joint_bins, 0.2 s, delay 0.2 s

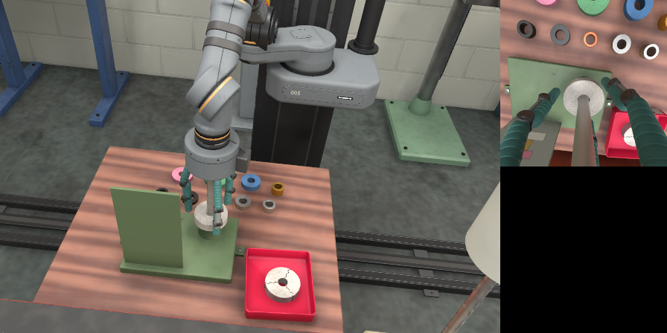R joints 71 -64 42 88 -16 59 -73, 528 -194 807, 0 0 -100, -78 63 0, 83. Torso joints 655. Base. Camera 1136 -118 1499, -74 0 -67, -7 99 8

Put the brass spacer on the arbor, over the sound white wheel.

122 135 115 125 122 148 121 94 128 128 128 128
